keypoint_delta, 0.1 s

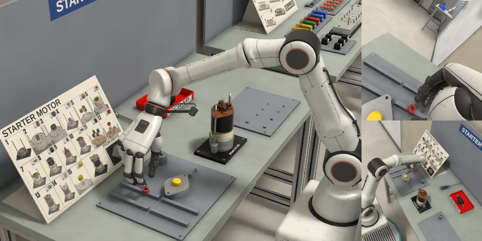R -105 1041 1406, 0 100 0, -58 0 -81, 32, tips 21 40 177, 34 93 178, 9 93 178, -14 57 94, -30 55 85. Base. Camera 1109, 0 51 86, 100 0 0

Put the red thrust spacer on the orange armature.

R499511493504499503498500496t500499500i500500500m501500500r500501500l500500501 B500500500
